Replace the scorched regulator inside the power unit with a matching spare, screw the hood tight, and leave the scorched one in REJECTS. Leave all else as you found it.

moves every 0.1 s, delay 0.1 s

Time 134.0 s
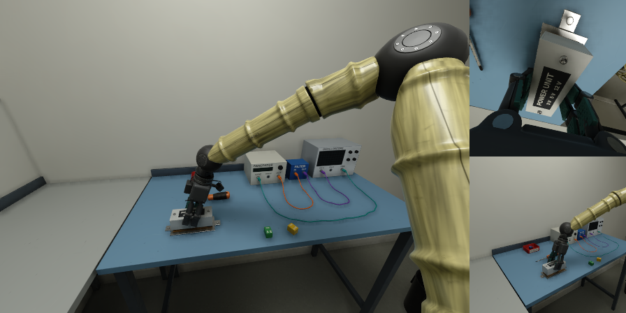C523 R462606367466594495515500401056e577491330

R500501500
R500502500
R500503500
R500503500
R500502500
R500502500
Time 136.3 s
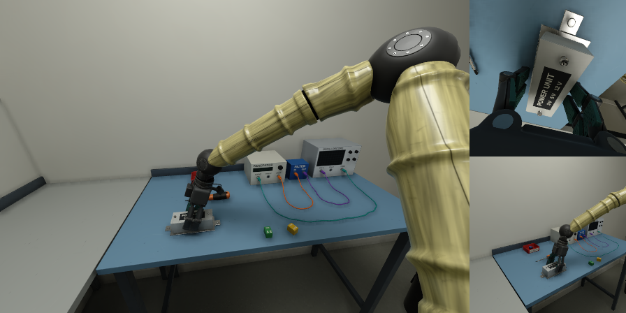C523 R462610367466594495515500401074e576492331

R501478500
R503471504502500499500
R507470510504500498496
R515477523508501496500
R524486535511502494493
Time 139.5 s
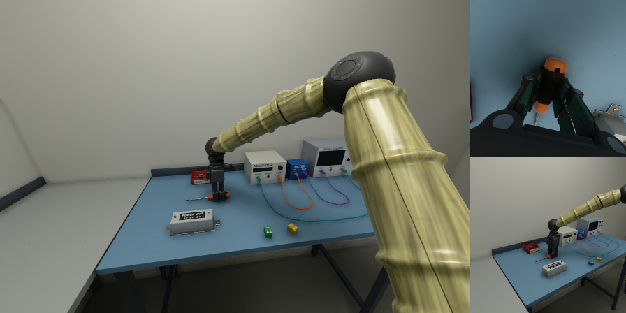C523 R482614408501600500514499401032e562498340

R500481500
R499472500502498501500
R497470499503494501500
R493469499506488500500
R489470499509482500500
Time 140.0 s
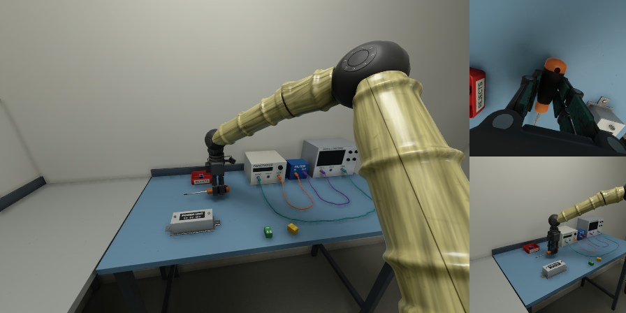C523 R482604408500600502519502402032e564494336

R484470498513475499500
R481472497517468497500
R479475498519465495500
R477477498520464492500
R478479498520465490500
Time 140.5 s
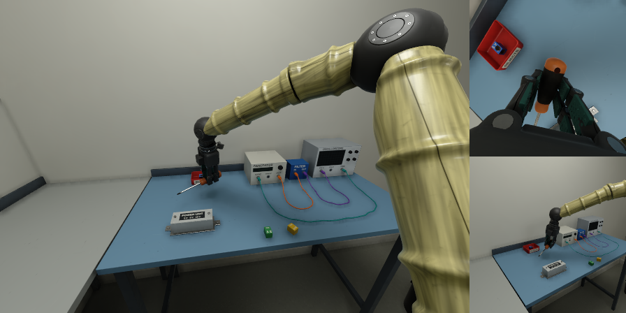C523 R473589407497596527564523427032e565486327

R478480497520467488500
R479480497520468485500
R479481497520470483500e478481476
R481487495519474484500
R484494493516478485500
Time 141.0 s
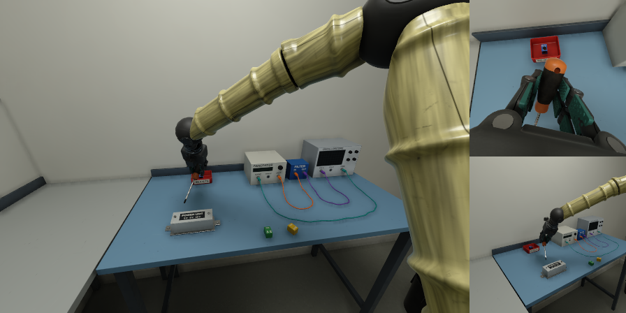C523 R461578406492581558598517490032e558477316

R491502493511486490500
R496510494506493494500
R499514493
R500515493
R501509496500500500500
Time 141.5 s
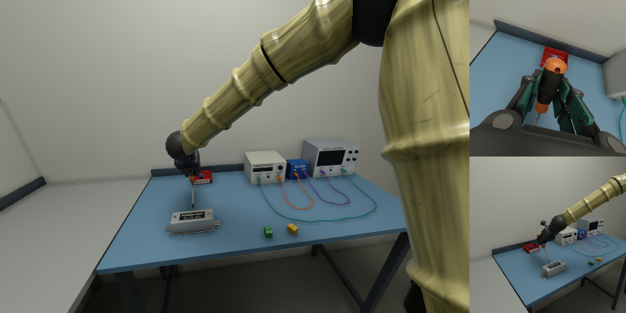C523 R457580402490571570599500515032e548473310

R501503498
hold
hold
R501496492495500499500
R502492484490500499500
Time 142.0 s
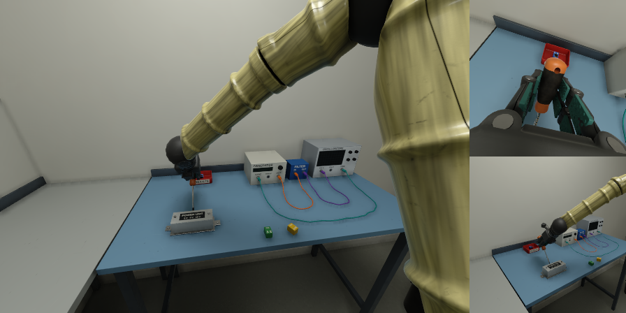C523 R457583401490571570599500515032e547473310

R504487479484500498500
R504486476478500496500
R504486474474500496500
R504488474474500497500
R503489473475500497500
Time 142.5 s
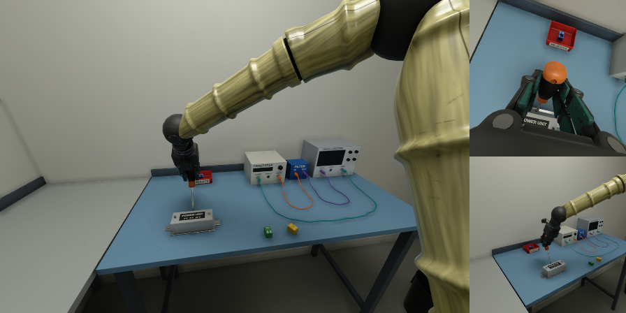C523 R459577390494589545599499515032e562477316

R503492472475500496500
R503495473476500497500
R503497477479500497500
R502498486487500498500
R500500494495500499490
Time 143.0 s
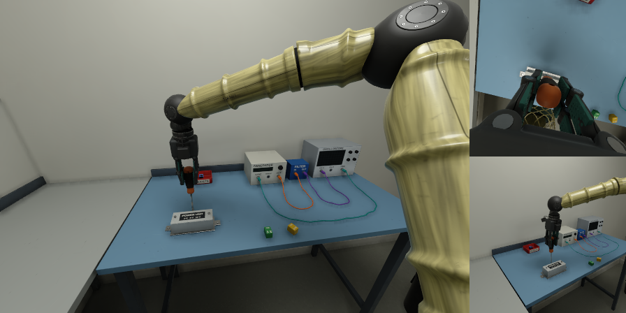C523 R461572376499600504599500515032e569486327

hold
R500499500
R500494502
R499486504
R499474503
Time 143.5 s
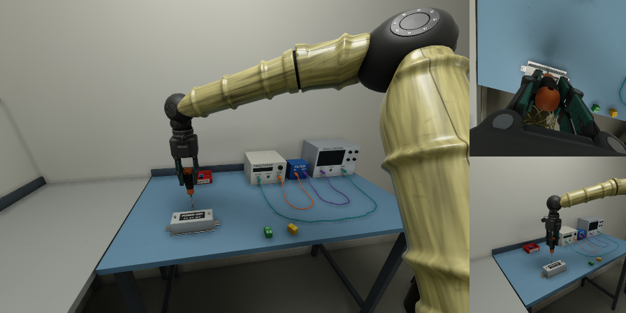C523 R461571375500600500599500515031e569487328

R501465500500497500500
R510470496500480500500
R519482493500463500500
R528491491500456500500
R532495489500455500500
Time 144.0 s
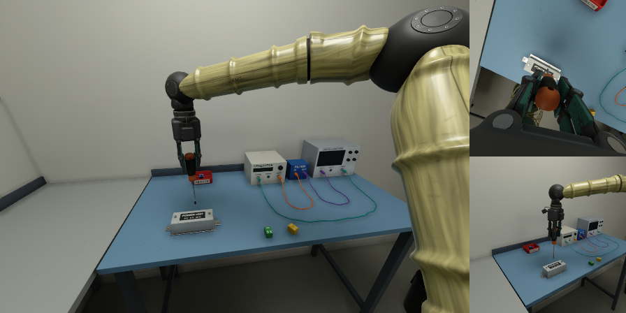C523 R465558374500600500590500543031e576488327

R529496488500454500500
R523499491499454499500
R512501496499454499500
R503501499499457499500
R499500500500474500500
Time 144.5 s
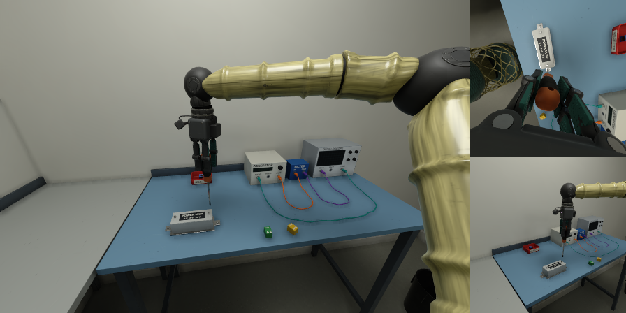C523 R478556370500600500524500597031e593499333

R499500499500491500500
hold
hold
hold
hold
R497500499500483500500
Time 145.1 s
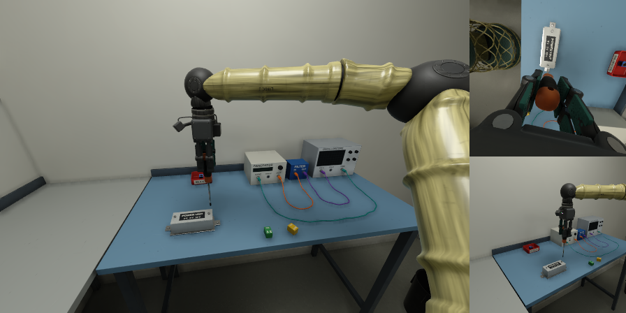C523 R478556370500600500501500600031e594502335

R495502499500468500500
R496502500500477500500
R498500499500493500500
hold
hold
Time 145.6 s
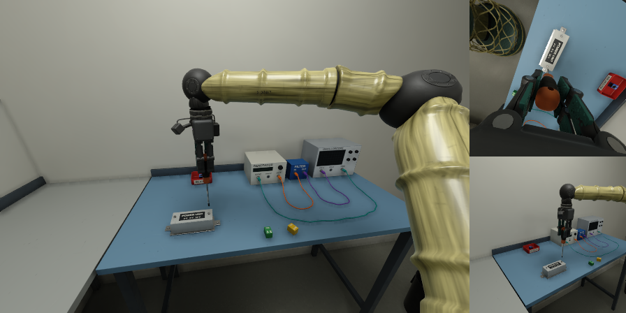C523 R477557369500600500471500596031e593506339

R500500501500500500500
hold
R500501499
R498511499500501500500
R497519499500502500500
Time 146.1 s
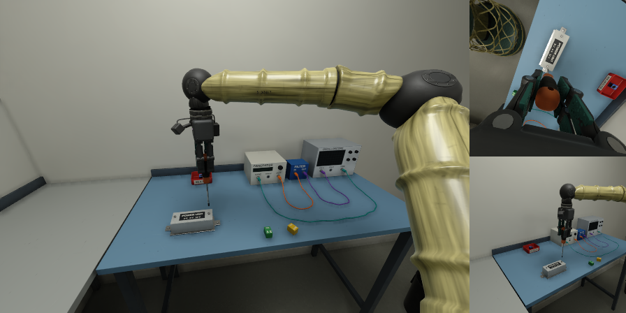C523 R477557369500600500471500596031e594506339

R498517499
R499510499
R500506499
R500505500
hold
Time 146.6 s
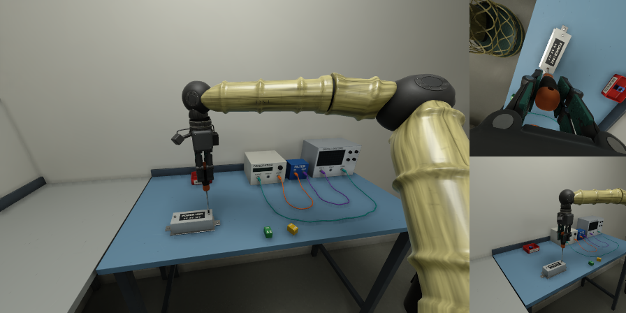C523 R476564369500600500472500596031e593508340

hold
R499504501500523500500
R499504501500546500500
R499504501501553500500
R500504502500554500500
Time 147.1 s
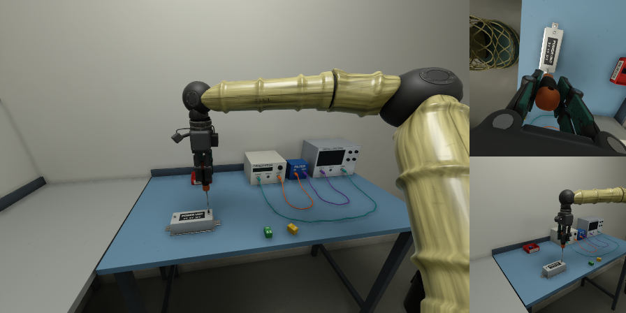C523 R476564369500600500506500600031e592504337

R500504502500554500500
R500504502500554500500
R500503501500554500500
R501503501500554500500
R501503501500554500500
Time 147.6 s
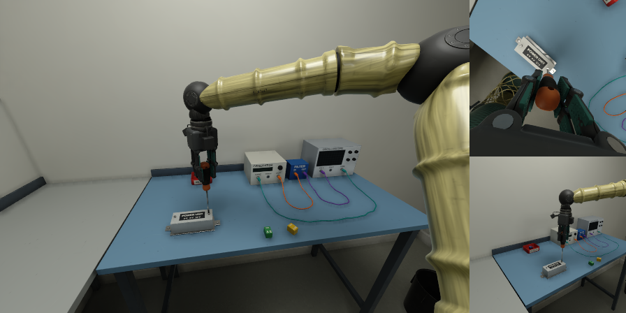C523 R477564370500600500588500548031e588491327

R501503500500554500500
R501503500500555499500
R501503500500554499500e476473470
R501503499500554500500
R501503499500554500500
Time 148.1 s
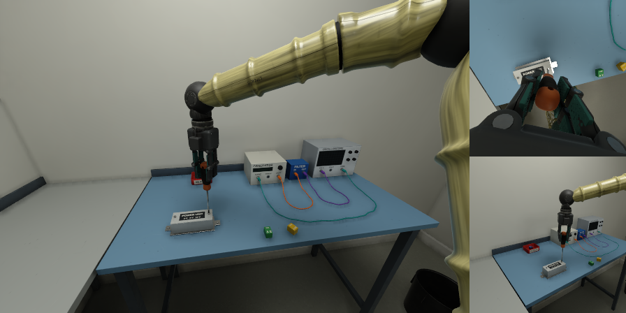C523 R478564371500600500586500450031e579477313

R501503499500554500500
R500503499500555499500
R500503498500555499500
R500502498500550499500
R500496499500531499500e482492484
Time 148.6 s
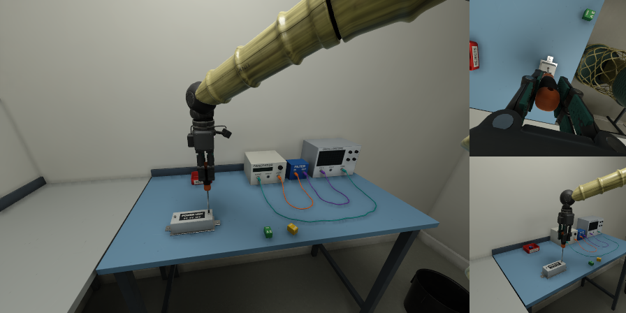C523 R478565370499600500502500400031e563465296

R500490499500508499500e506501502
R501489500499478500500
R501493500499455500500
R499497501500445500500
R498497501500445500500
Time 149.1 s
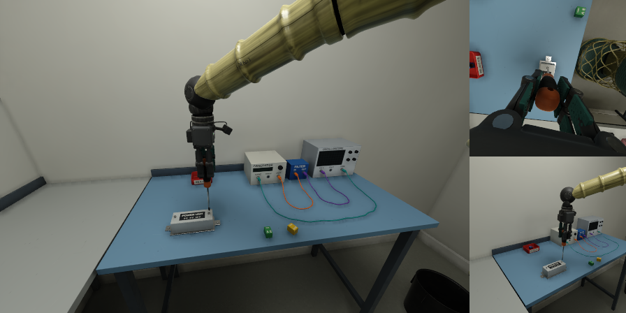C523 R478561370500600500510500401031e568467298

R499496499500444500500
R500496500500444500500
R499497500500444500500
R498497500499445500500
R498496500499444500500
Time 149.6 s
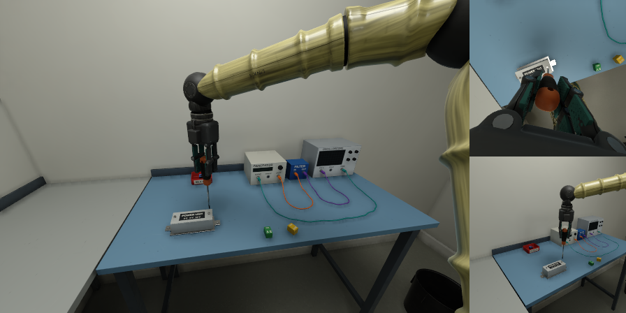C523 R478559370500600501592500461031e583480315

R499496500500444500500
R499497499500444500500
R499497499500445500500
R499498500500449500500
R500500500500454500500e504515513
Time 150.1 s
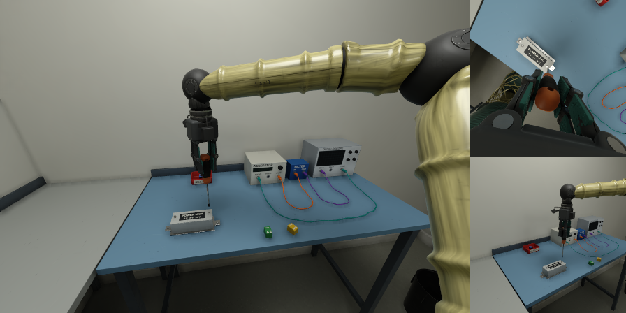C523 R477557369500600501579500562031e591494329

R499500500499454500500
R499499499500450500500
R500501500500446500500
R501501500500446499500
R499500500500445499500
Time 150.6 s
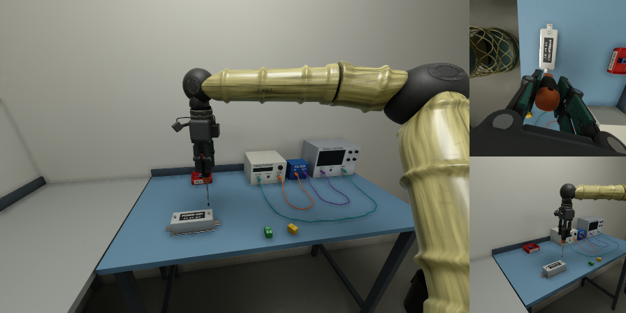C523 R477557370499600500496500600031e594505337

R499500500500446500500
R500500500500447500500
R500500499499447500500
R499500499500451500500
R499500500500471500500
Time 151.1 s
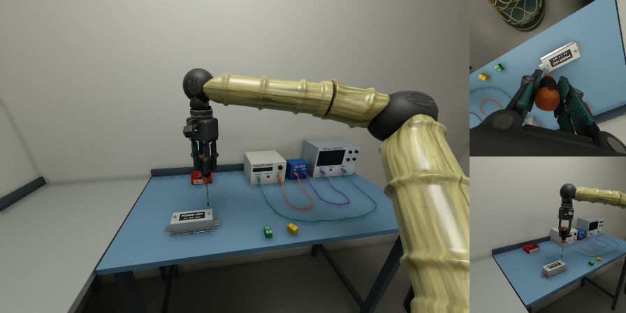C523 R477557370499600500413500549031e594517346

R500500500500491499500
hold
hold
hold
R500501499
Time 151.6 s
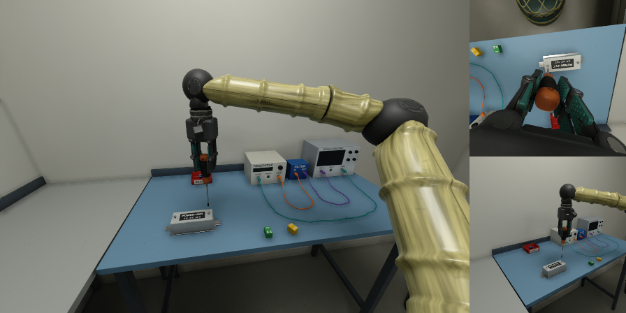C523 R477557370500600500403500524031e594519348

R500510498
R500519497
R501517498
R500511499
R500506500
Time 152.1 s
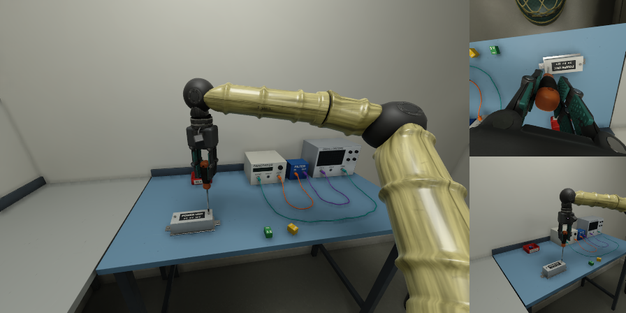C523 R478563369500600500403500524031e595521348

R500504500
R500504500
hold
hold
R499504501499523500500
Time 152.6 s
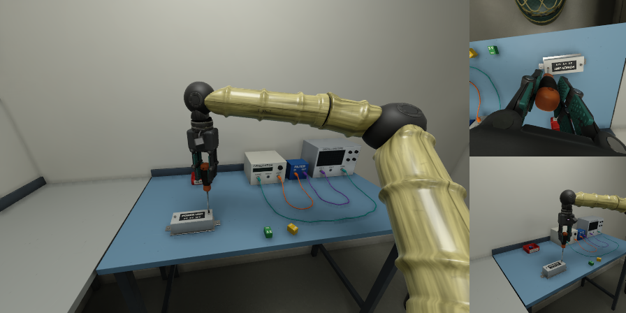C523 R478564369500600500403500524031e595522349

R499504501499546500500
R499504500500553500500
R499504500500553500500
R499504501500554500500e497481488
R499504502500554499500e496481488
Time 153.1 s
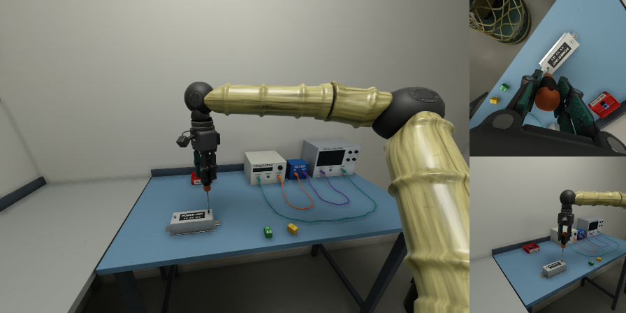C523 R477564369499600500453500588031e595514344

R499503501500555499500
R499503501501554499500
R499503501501555499500
R500503501500555499500
R500503500500557499500
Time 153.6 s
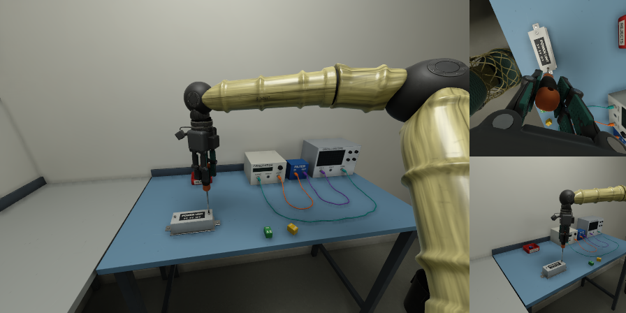C523 R477564370500600500551501586031e593502336

R500503499500558499500
R500503499500557499500
R499503500500557499500
R499503500499557499500
R499503499499557499500
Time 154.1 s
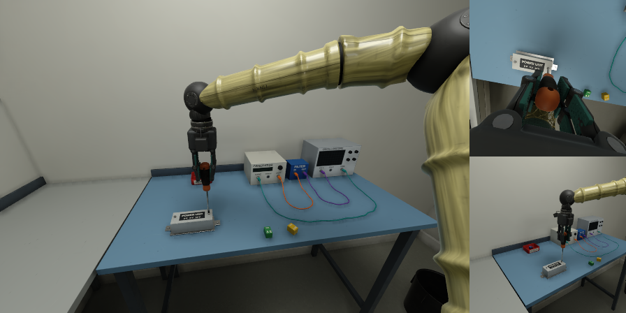C523 R477565370500600500600500496031e587487323

R499503499499558500500
R499503499499557500500
R499503499499557500500
R499502499499557500500
R500502499499556500500
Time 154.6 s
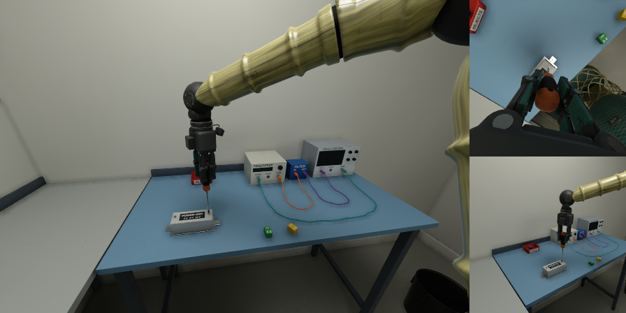C523 R477565370500600500544500410031e575473308

R500502500499556499500
R500498500499542499500e473487478
R499492499499520499500e496497495
R500488499499490499500e517507513
R502492500499463500500e530516527
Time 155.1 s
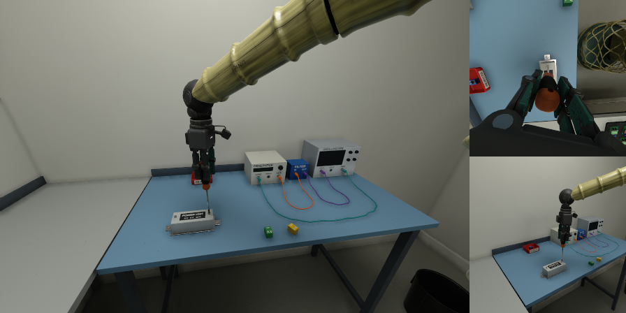C523 R477563369500600500478500402031e563465296

R501496501500448500500e534522532
R500497501500444500500
R500496500500443500500
R500496500500444500500
R500496501499444500500
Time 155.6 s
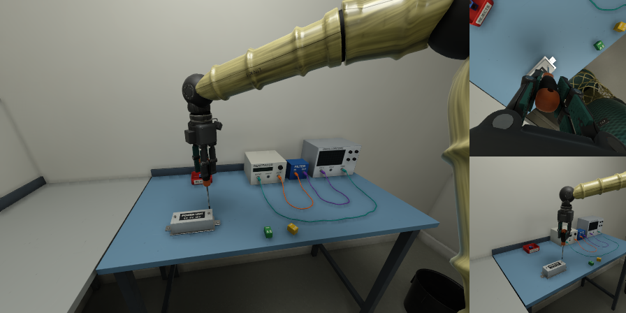C523 R477560370501600500570500429031e579476311

R500496501499444500500
R499496500500443500500
R500497500500444500500
R500497500500444500500
R500497500499444500500
